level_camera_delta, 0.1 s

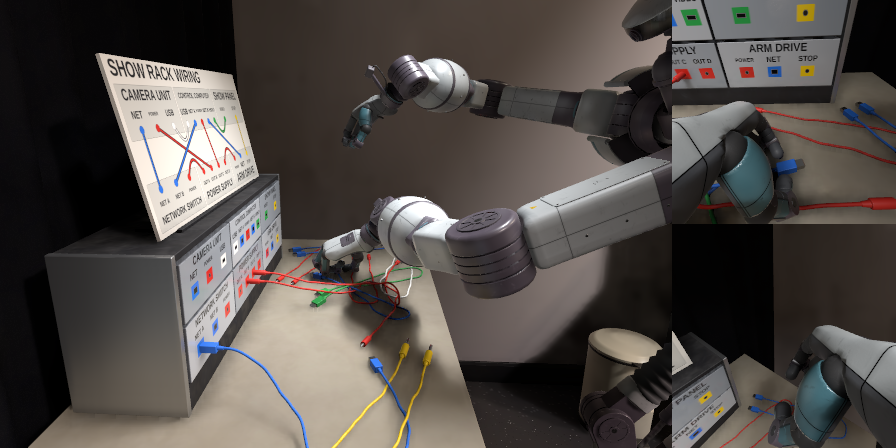R 34 134 1311, -46 88 -13, -27 0 96, 21, tips 24 29 134, 25 87 135, 9 54 92. L -4 473 1216, -10 88 47, 98 1 20, 14, tips 24 -33 133, 26 -81 135, 8 -54 92. Base. Camera 1275, 0 26 97, 100 1 0

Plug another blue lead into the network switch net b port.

R500500500500500500501t500500501i500500500m500499501 L500504500500500500501t500499500i500499500m500500501 B500500500
